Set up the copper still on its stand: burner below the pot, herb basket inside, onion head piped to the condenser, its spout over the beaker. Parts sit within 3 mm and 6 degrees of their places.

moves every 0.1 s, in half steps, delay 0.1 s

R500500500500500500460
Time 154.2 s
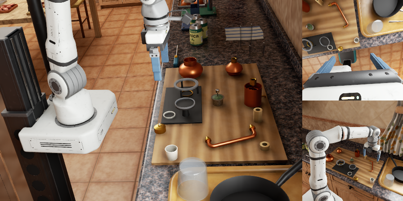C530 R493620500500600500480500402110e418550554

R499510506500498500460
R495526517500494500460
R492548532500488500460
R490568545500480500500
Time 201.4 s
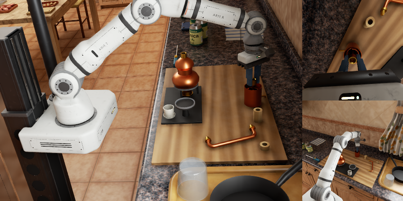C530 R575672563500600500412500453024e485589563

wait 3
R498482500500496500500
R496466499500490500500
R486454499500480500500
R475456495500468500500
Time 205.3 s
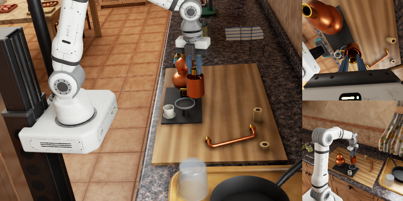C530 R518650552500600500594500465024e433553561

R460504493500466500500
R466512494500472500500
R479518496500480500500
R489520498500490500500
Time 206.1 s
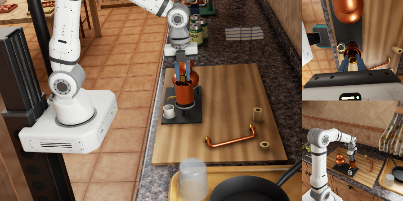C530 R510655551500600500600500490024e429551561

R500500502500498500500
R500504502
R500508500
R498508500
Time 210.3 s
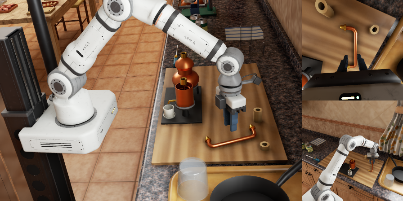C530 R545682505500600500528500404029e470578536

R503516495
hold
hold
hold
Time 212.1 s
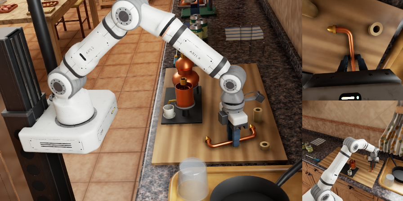C530 R545693504500600500525500403022e474583534

hold
hold
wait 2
R496484503
R490468510
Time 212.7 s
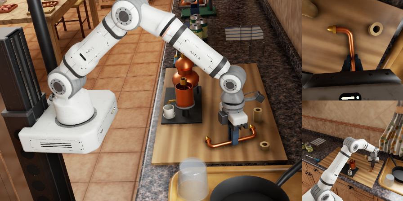C530 R545693504500600500525500403012e473582534

R471462532
R453470553
R438482571
R433492576
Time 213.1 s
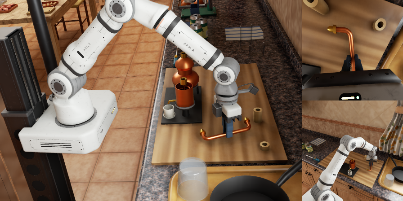C530 R539687512500600500525500403012e466573540

R436504571
R446514559
R464522537500500502500
R481528520
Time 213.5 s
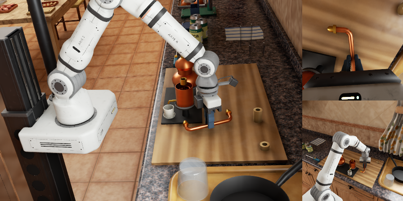C530 R526688525500600500525500403012e460567546

R495524507
R498518502
hold
hold
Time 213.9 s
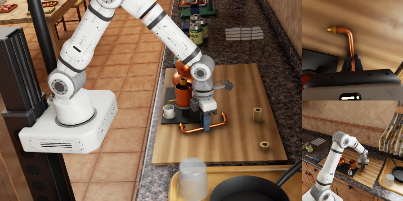C530 R525693526500600500525500403012e462569546

hold
R500500500498500498510
hold
R498500500500500500500
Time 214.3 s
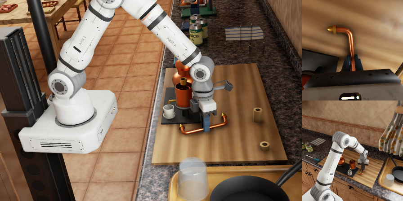C530 R525693526500600499525499403022e462568546

hold
hold
hold
R500498500
R500490500e500490500
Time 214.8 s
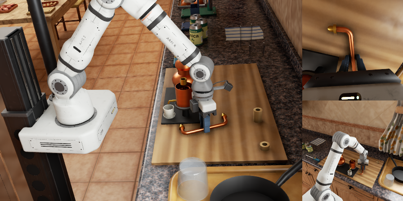C530 R525693526500600499525499403022e462568546

R500474500e500474500
R500456500e498458500
R500446500e496452501
R500446500e496452501
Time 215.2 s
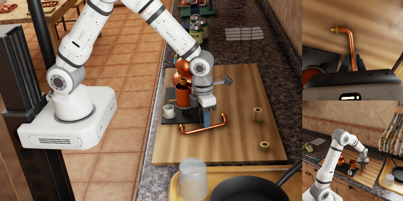C530 R525685526500600499525499403022e461561546

R500450500e498454500
R500454500e500456500
R500460500e502458500
R500474500e508464499
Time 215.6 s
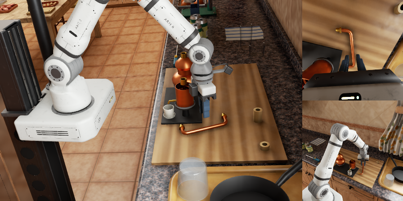C530 R525676526500600499525499403022e461552546

hold
hold
hold
hold
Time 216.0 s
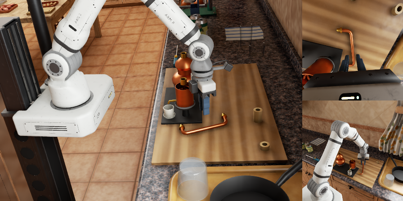C530 R525675526500600499525499403022e462550546

hold
R506500501504494499506
R512504500508486501500
R516506499514478499500
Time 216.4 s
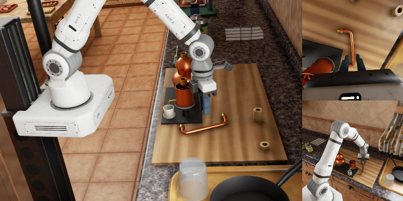C530 R526675526500600501527501404022e462550546

R520508500516472499500
R520508500520468498500
R521506502520466498500
R518506501522468496500
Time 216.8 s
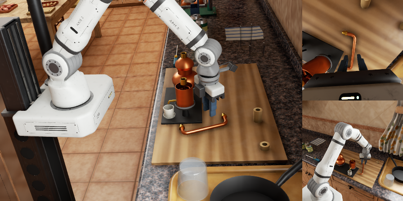C530 R530676526499599515549513414028e467555541

R519506503521468494500
R517506503521468494500
R517504503521468492500
R516504501521468492500
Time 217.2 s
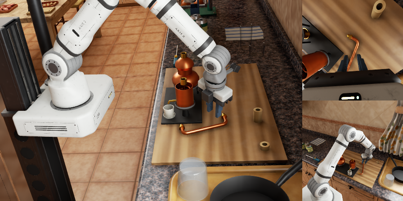C530 R533677527498596527565522428028e470559538

R514504501521468490500
R514506501520468488500
R515506503522470488500
R516504501522470488500
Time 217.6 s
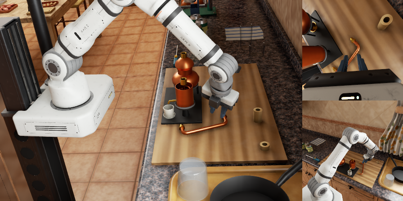C530 R537679527497591542583526450028e474566532

R517504503522470486500
R517506503521472484500
R515506503521472484500
R515508503521472482500
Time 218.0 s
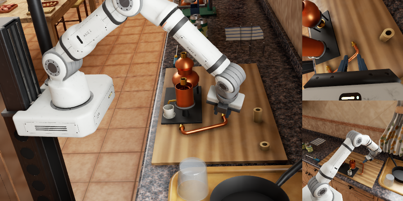C530 R540680528496583555593523473028e478573527

R517508503521474482500
R515510505523474480500
R513512506521476480500
R511514506519478482500
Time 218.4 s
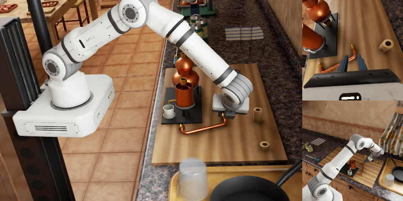C530 R544682529495575566599512494028e481581524

R509514506516482485500
R503512506512488488500
R501508506509492492500
hold
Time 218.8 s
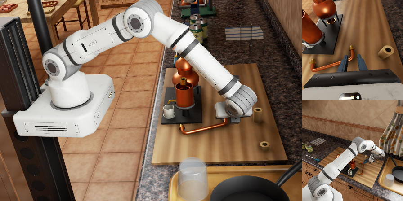C530 R545684530494569573600504504028e484586521

R500502502
hold
hold
R499508508502500498500
R499518518
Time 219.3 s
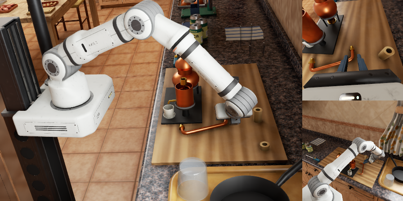C530 R545685531494568573600503505028e484587521

R497524527
R497524527
R498520523
R499516516
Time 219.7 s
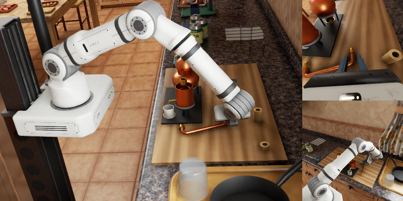C530 R544690536495568573600503505028e486588523

hold
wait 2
R500500500500500500478
hold
hold
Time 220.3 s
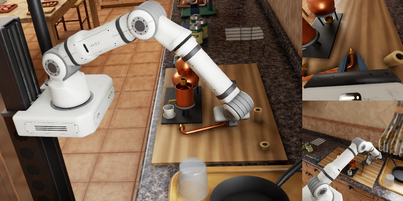C530 R544691537495568573600503505028e486588524

hold
hold
hold
hold
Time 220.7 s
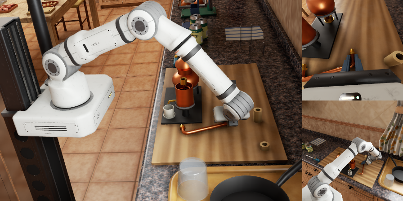C530 R544691537495568573600503505012e486588524

hold
R500482500498502502500
R500462500497504507500
R498442498493508516500
R496438499489510527500
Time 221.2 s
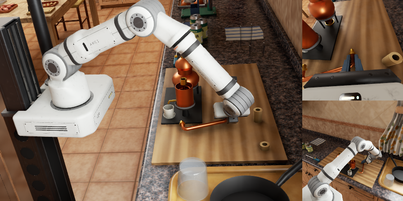C530 R544685537493569572600508502012e484584525

R495438497485514531500
R495440497485514531500
R493444497483514532500
R494446499483514532500
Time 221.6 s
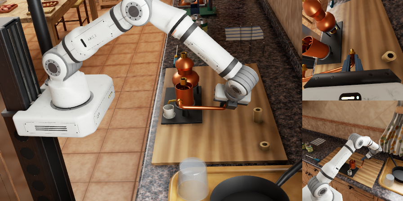C530 R543674536486574566596526492012e482578528

R494450501483516532500
R494450499481516530500
R492454499481516530500
R494454499481516530500
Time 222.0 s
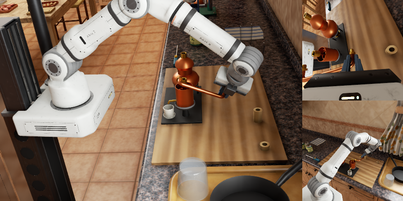C530 R542663536475578557585546475012e480573533

R492456499481518530500
R492456499479518528500
R490456502479516528500
R492456501478516526500
